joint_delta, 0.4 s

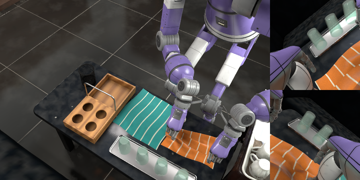R joints 40 4 -50 97 -21 -68 45, 420 62 491, 0 0 -100, 99 17 0, 25, tips 15 19 125, 15 75 125, 6 43 74, -10 41 65. L joints 28 48 -31 113 4 -50 52, 416 240 491, 0 0 -100, -100 0 0, 32, tips 15 -13 125, 15 -77 125, 6 -44 74, -10 -40 66. Torso joints 231. Base. Camera 958 252 1485, -49 -38 -79, -61 79 0

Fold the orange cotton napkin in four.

R515515495499538518466505t500496500i500504500m500500499r500500499 L518524479490535538461498t500498500i500499500m500500500r500500500 B500500500
